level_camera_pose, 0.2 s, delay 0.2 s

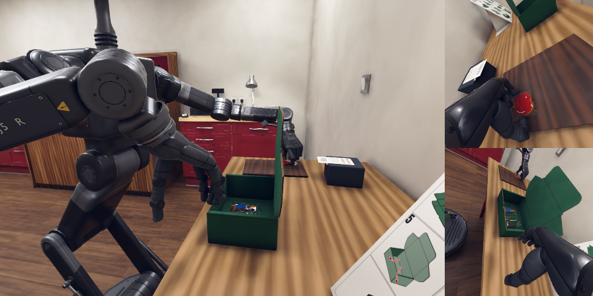R -69 193 359, -4 100 -4, 72 6 69, 84, tips 15 -3 124, 21 96 126, 4 97 125, -13 96 122, -27 94 107. L 283 333 966, 0 100 0, -9 0 100, 34, tips 16 -14 109, 15 -81 109, 6 -44 74, -10 -40 66, -21 -39 59. Base. Camera 1189, 0 25 97, 100 2 0
R483548340496600496572506569084t500500500i500500500m500500500r500500500l500500500 L571583492500600500491500600034t500500500i500500500m500500500r500500500l500500500 B500500500

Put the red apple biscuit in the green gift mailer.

R483548340496600496572506570084m500499501l499503498 L571584491500600500491500600019t499496501i501506501m500500494r500500495l500500496
